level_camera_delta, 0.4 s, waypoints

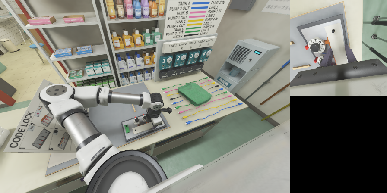R 49 571 293, 0 100 0, 36 0 -93, 39. Base. Camera 630, 0 73 68, 100 0 0

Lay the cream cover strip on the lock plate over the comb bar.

R499501497500500499491 B500500500
